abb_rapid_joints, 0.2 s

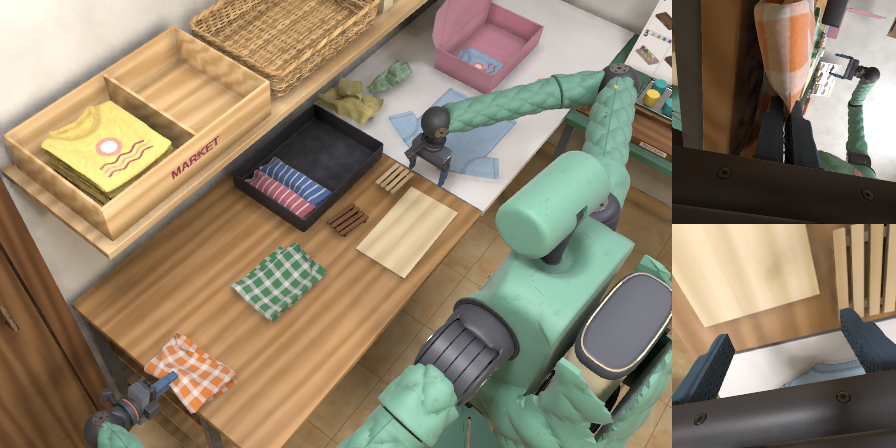R joints 80 73 -93 128 79 -81 -37, 571 -361 912, -1 0 -100, 100 4 -1, 95. L joints 6 67 -18 84 144 -82 -12, 633 564 839, 7 -96 -27, 2 -27 96, 4. Torso joints 693. Base. Camera -136 878 2474, 39 -46 -80, -73 -68 4
T_ROB_R: MoveAbsJ [79.6,73.1,-93.5,128.1,79.3,-81.3,-36.5], vmax, fine, tool0;
T_ROB_R: g_MoveTo 95.2;
T_ROB_L: MoveAbsJ [6.1,67.0,-18.0,83.5,143.7,-81.6,-11.8], vmax, fine, tool0;
T_ROB_L: g_MoveTo 3.9;
Set_torso [692.9];
Set_base [0.0,0.0,0.0];

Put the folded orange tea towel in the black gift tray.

T_ROB_L: MoveAbsJ [6.4,70.6,-18.5,88.1,140.1,-77.7,-8.0], vmax, fine, tool0;
T_ROB_L: g_MoveTo 6.0;
